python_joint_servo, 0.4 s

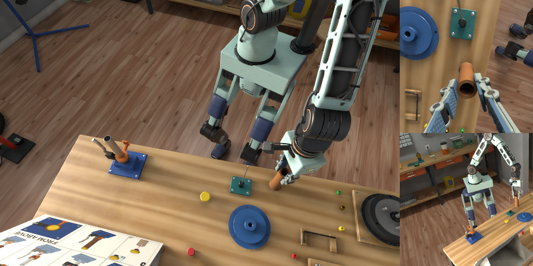R joints -63 31 -26 113 20 41 68, 364 292 923, 0 0 -100, -69 -72 1, 31. Torso joints 380. Base. Camera 684 247 1574, -39 -32 -86, -57 82 -5
arm.servo_j([-1.091, 0.534, -0.454, 1.980, 0.350, 0.708, 1.189])
arm.gripper.move(0.031)
torso.move(0.380)
base.move(0.000, 0.000, 0.000)

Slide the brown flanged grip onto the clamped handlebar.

arm.servo_j([-1.153, 0.381, -0.521, 1.915, 0.236, 0.910, 1.283])
arm.gripper.move(0.023)
